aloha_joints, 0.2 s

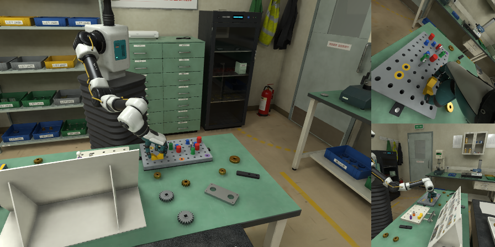R joints 44 17 61 44 -84 -57, 605 -293 43, 0 0 -100, 63 78 0, 31, tips 15 15 124, 14 77 125, 6 45 63, -10 43 56, -22 42 51. Torso joints 352. Base. Camera 1183 -925 624, -51 74 -45, 82 58 3
[0.763, 0.297, 1.068, 0.775, -1.465, -0.998, 0.32, 0.015, 0.015, 0.124, 0.014, 0.077, 0.125, 0.006, 0.045, 0.063, -0.010, 0.043, 0.056, -0.022, 0.042, 0.051, 0.352, 0.000, 0.000, 0.000]

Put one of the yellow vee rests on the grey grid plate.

[0.762, 0.300, 1.082, 0.777, -1.476, -0.990, 0.36, 0.014, 0.012, 0.124, 0.014, 0.080, 0.125, 0.006, 0.045, 0.063, -0.010, 0.043, 0.056, -0.021, 0.041, 0.051, 0.352, 0.000, 0.000, 0.000]
